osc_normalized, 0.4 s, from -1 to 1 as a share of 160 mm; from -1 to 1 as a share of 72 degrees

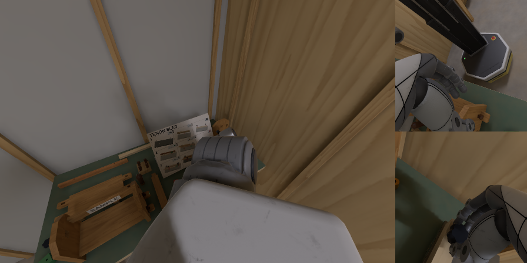R -11 -705 909, 1 -1 -100, -69 -72 0, 26, tips 15 31 133, 26 74 135, 6 73 135, -11 47 60. L 570 75 1139, 31 -10 -95, 94 16 29, 44, tips 14 -21 134, 25 -81 135, 7 -81 136, -11 -44 71. Base. Head -75 42. Camera 76 -84 1595, 20 -72 -67, -96 -26 0

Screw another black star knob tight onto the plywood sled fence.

[0.000, 0.000, 0.000, 0.000, 0.000, 0.000, 0.73, -0.019, -0.238, 0.101, 0.023, 0.153, 0.050, -0.002, 0.128, 0.052, 0.000, 0.000, 0.000, -0.002, 0.001, 0.001, 0.000, 0.000, 0.000, 0.15, 0.000, 0.000, 0.000, 0.000, 0.000, 0.000, 0.000, 0.000, 0.000, 0.000, 0.000, 0.000, 0.000, 0.000, 0.000, 0.000, 0.000]
